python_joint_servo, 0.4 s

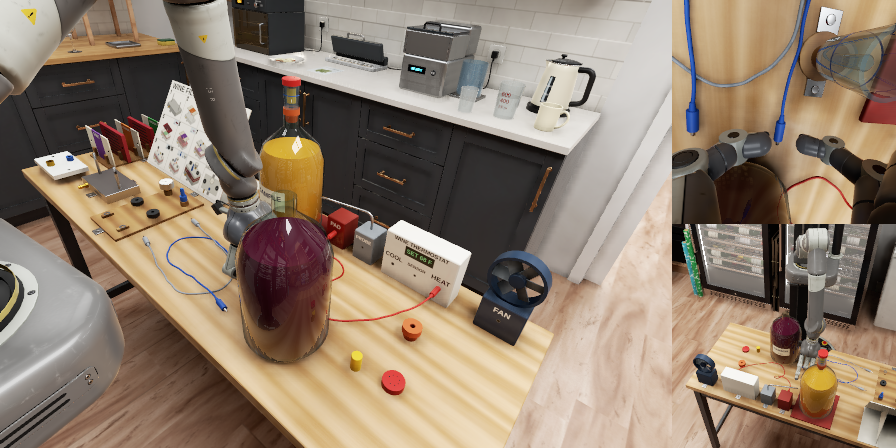R joints -13 51 1 115 -35 13 46, 532 98 41, 10 -6 -99, 99 -7 10, 25, tips 0 -25 158, 30 125 157, 0 23 160, -30 125 157. Torso joints 868. Base. Camera 53 -359 610, 72 40 -56, 52 -85 6
arm.servo_j([-0.235, 0.888, 0.020, 2.008, -0.603, 0.220, 0.806])
arm.gripper.move(0.025)
arm.move_thumb(0.000, -0.025, 0.158)
arm.move_index(0.030, 0.125, 0.157)
arm.move_middle(0.000, 0.023, 0.160)
arm.move_ring(-0.030, 0.125, 0.157)
torso.move(0.868)
base.move(0.000, 0.000, 0.000)

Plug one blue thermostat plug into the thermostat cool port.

arm.servo_j([-0.255, 0.938, 0.005, 1.976, -0.598, 0.195, 0.818])
arm.move_thumb(0.000, -0.026, 0.158)
